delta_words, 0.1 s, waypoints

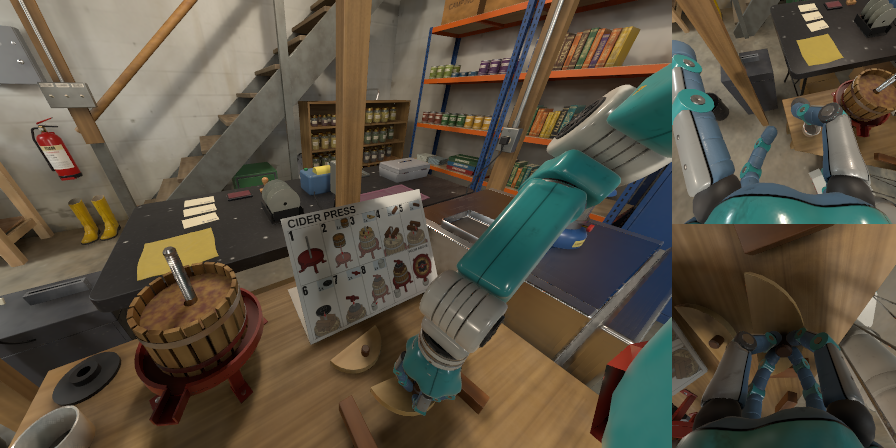R 139 430 188, -3 100 5, -41 3 -91, 13, tips 0 -13 123, 13 0 123, 0 13 123, -13 0 123. L -535 100 18, -22 59 78, 57 -57 59, 27, tips 0 20 123, 96 0 109, 0 -21 123, -96 0 109. Base. Head -36 30. Camera 1230, 0 50 87, 100 0 0

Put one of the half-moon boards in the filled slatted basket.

R left 10 up 10 away 10 ccw 9 close 13t500510495i486500493m500486493r514500493 L right 1 up 1 away 1 tipaway 0t500499500i500500500m500500500r500500500 B500500500 E501500
